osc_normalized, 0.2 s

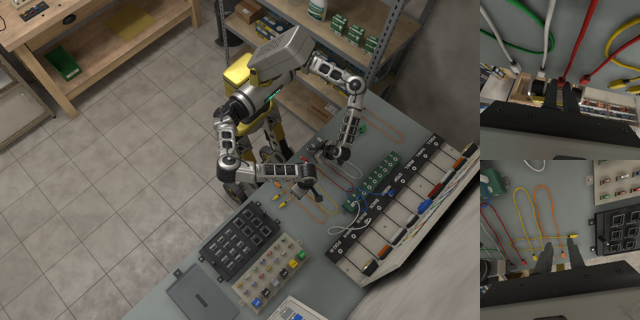R 470 -211 1027, 0 0 -100, 0 -100 0, 28. L 331 42 883, -68 -2 -73, 3 -100 0, 12. Base. Camera 726 -736 2469, -34 29 -89, 71 70 -5

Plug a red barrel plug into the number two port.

[0.000, 0.000, 0.000, 0.000, 0.000, 0.000, 0.50, 0.080, 0.108, 0.187, 0.009, -0.261, -0.013, 1.00, 0.000, 0.000, 0.000]
